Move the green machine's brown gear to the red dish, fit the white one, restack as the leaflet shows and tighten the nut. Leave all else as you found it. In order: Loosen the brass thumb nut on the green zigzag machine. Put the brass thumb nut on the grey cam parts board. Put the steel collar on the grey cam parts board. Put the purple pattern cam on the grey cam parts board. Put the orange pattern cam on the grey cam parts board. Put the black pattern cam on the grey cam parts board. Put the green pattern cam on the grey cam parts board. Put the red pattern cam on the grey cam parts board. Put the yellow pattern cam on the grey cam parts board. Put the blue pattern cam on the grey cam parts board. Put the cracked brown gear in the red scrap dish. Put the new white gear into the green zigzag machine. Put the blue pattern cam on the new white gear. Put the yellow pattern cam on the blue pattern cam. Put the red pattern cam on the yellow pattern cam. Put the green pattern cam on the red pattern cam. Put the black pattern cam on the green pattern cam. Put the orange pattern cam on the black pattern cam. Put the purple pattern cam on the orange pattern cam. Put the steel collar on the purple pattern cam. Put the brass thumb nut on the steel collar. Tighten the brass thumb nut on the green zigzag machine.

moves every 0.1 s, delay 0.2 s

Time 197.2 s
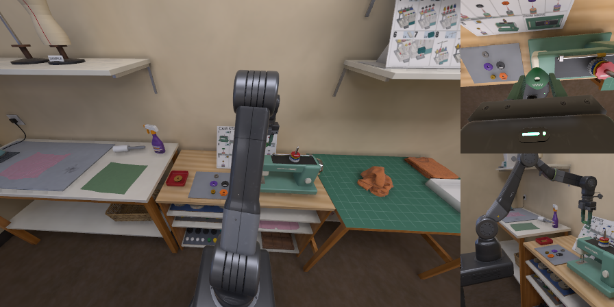C538 R555622423499600500600501496048e522532343

R552488492
R551490492
R548494493
R539497494
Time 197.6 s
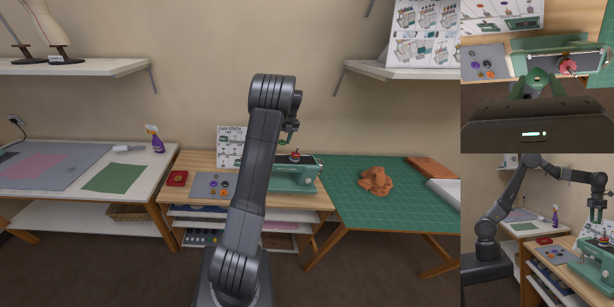C538 R578617420499600500600501496048e532535344

R527500495
R515504497
R507508498
R502506499
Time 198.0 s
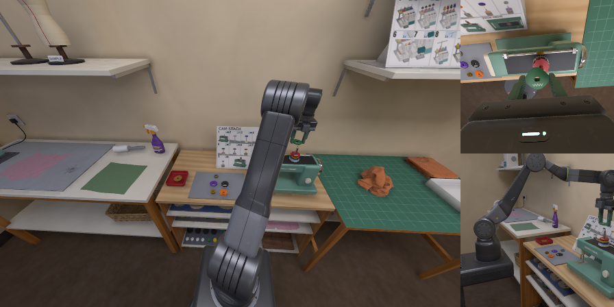C538 R592616418499600500600501496048e538538345

hold
hold
hold
hold
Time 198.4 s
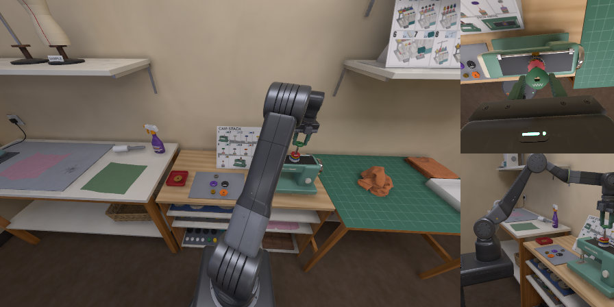C538 R594619418500600500600500496048e539539346

R498499499
R497499499
R497499499
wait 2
R499505499
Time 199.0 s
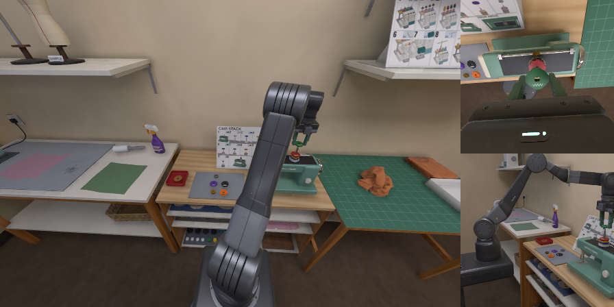C538 R594619418500600500600500496048e539539346

R498511498
R498513498
R499511499
R499511499
R499512499
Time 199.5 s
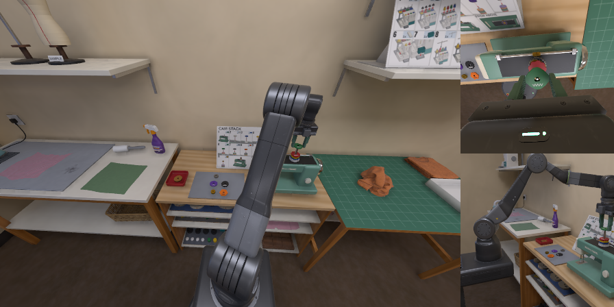C538 R593624417500600500600500496048e539539347

R499516499
R499520499
R499517499
R499509499
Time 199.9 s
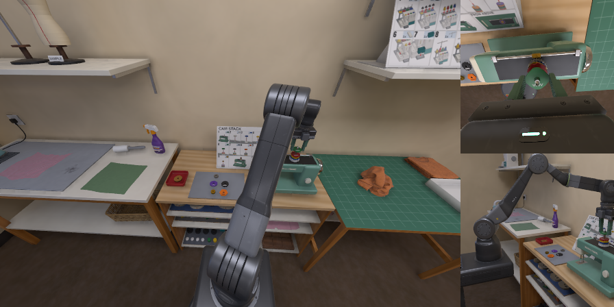C538 R594630417500600500600500496048e540541349

R499503499
hold
hold
R499501499500500500515
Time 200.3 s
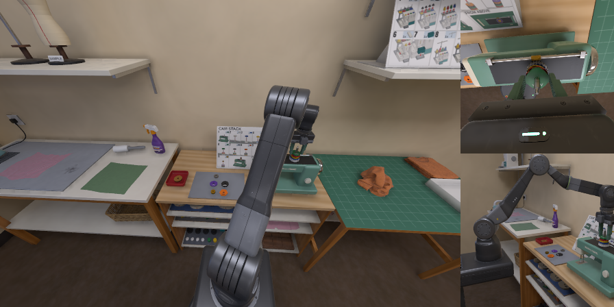C538 R594634417500600500600500496048e540542349

hold
hold
hold
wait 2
R499494499
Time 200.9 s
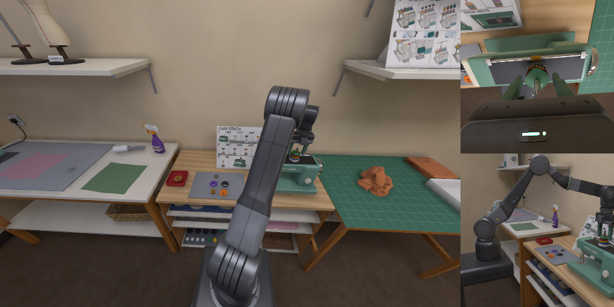C538 R594634417500600500600500496063e540542349

R499485499
R499475499
R498465499
R497465499
